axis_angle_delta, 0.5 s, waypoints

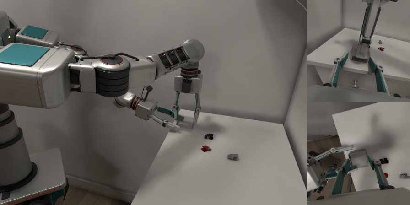R 732 -317 51, 0 0 -100, 71 -71 0, 66. L 710 -293 18, 67 -67 -31, -71 -71 0, 77. Camera 264 -975 485, 40 82 -42, 90 -44 0

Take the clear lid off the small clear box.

right position: 0.0 0.0 0.8; gripper: 6.1
left position: 0.0 0.0 0.0; gripper: 5.4
